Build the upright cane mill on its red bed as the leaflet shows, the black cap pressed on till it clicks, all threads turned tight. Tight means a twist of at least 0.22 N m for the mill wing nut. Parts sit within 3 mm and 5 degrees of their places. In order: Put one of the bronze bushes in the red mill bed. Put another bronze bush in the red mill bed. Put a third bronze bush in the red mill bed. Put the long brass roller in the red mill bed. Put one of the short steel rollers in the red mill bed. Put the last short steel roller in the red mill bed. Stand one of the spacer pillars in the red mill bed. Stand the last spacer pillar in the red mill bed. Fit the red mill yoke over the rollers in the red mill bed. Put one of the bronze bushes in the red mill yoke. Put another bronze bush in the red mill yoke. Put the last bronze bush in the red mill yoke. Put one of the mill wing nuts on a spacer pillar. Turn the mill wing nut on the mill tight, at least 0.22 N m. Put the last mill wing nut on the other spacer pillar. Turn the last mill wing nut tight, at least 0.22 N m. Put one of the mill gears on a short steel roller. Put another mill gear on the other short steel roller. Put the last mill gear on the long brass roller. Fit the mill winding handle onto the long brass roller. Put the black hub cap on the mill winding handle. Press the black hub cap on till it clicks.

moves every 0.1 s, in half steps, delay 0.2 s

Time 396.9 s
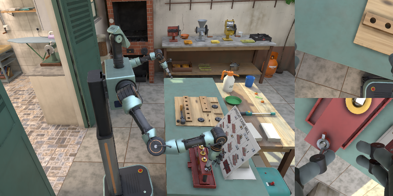C532 R585740440500600500577500563029t500479644i512525646m488525647e507697439 L544714694543590509522500402126t500575645i512426647m488426647e443684680

R472500504t500492502
R476500516t500494502
R482498524
R491498532
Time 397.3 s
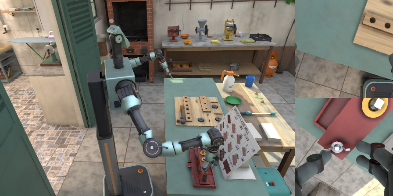C532 R580741439500600500577500563037t500472646i512525646m488525647e501694433 L544714693543590509521500402126t500575645i512426647m488426647e443684680

R499498535
R509498531t500501500
R513498527t500503499
R511498516t500505499
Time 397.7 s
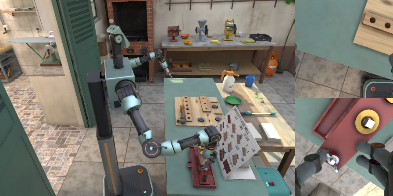C532 R579741445500600500577500563041t500468647i512525646m488525647e502697436 L544714693543590509521500402126t500575645i512426647m488426647e443684680

Rt500507498
R502496501t500507498
Rt500507498
Rt500507499
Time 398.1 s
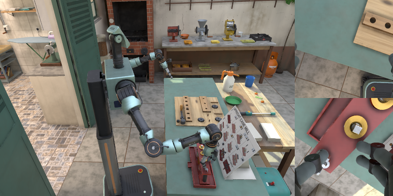C532 R581741448500600500577500563038t500470646i512525646m488525647e504699439 L544714694543590509521500402126t500575645i512426647m488426647e443684680

R510498499
R521498501t500506499
R525498494
R520498484
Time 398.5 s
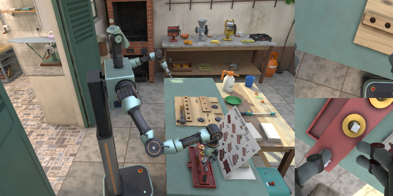C532 R582740448500600500577500563035t500473646i512525646m488525647e504699440 L544714694543590509522500402126t500575645i512426647m488426647e443684680

R512498474
R505498465t500501500
R495498464
R486500465t500497501
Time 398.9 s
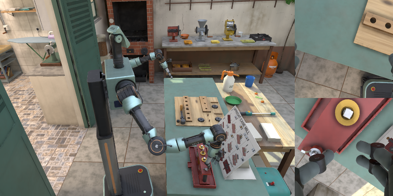C532 R586740444500600500577500563030t500478644i512525646m488525647e508698442 L544714694543590509522500402126t500575645i512426647m488426647e443684680

R479500470t500496501
R473502478t500494501
R470502491t500493501
R470500502t500492502
